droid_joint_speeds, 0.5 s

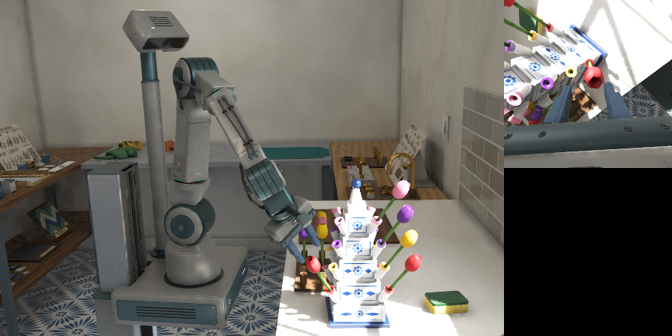R joints 4 4 -42 129 41 59 -25, 385 -151 1143, 35 40 -85, -62 -58 -53, 44. Torso joints 609. Base. Camera 477 -1297 1608, -18 96 -23, 98 17 -4

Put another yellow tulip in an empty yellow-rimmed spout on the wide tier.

[-0.31, -0.39, 0.46, 0.16, -0.53, -0.35, 1.03, 0.60, 0.000, 0.000, 0.000, 0.000]
